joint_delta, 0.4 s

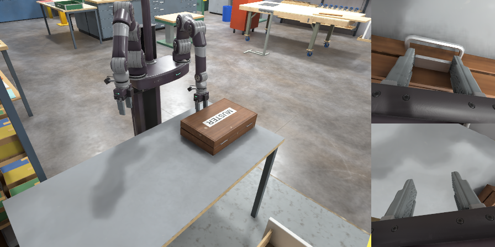R joints 43 10 24 105 0 41 -74, 316 -432 284, 0 -1 -100, -51 86 -1, 60. L joints -19 14 67 90 22 1 -3, 358 86 83, 14 -5 -99, 0 100 -5, 60. Torso joints 795. Base. Camera 1237 -925 893, -59 58 -57, 69 72 1

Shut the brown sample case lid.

L504505523470503510493496 B500500500
